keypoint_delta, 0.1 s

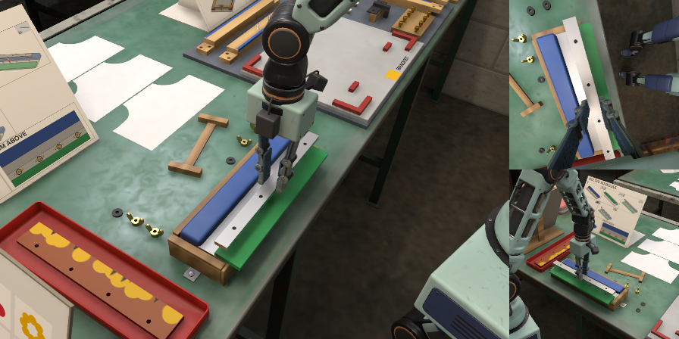R 65 596 587, 0 100 -1, 85 0 -53, 23. Base. Camera 1520, 4 70 71, 100 -5 0

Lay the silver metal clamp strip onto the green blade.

R500504500519500488481500512 B500500500
